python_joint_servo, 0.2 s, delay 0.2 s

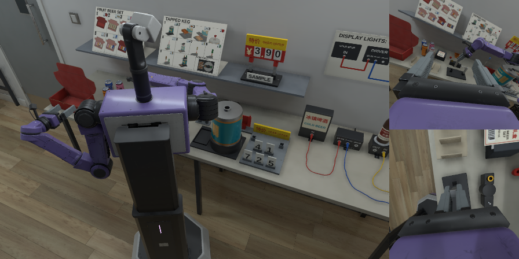R joints 70 -1 99 65 47 79 -26, 546 152 949, 15 36 -92, 93 -37 0, 15. L joints -8 -4 -90 138 62 133 -83, 245 428 1155, 90 -42 -7, -40 -89 21, 94. Torso joints 831. Base. Camera -895 -188 1977, 75 0 -66, -4 -100 -4
right.servo_j([1.225, -0.012, 1.730, 1.134, 0.826, 1.371, -0.462])
right.gripper.move(0.015)
left.servo_j([-0.147, -0.065, -1.564, 2.415, 1.083, 2.323, -1.441])
left.gripper.move(0.094)
torso.move(0.831)
base.move(0.000, 0.000, 0.000)

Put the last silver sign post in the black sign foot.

right.servo_j([1.177, -0.087, 1.722, 1.008, 0.829, 1.292, -0.484])
right.gripper.move(0.000)
left.servo_j([-0.147, -0.065, -1.564, 2.414, 1.084, 2.323, -1.442])
base.move(0.000, 0.000, -0.001)
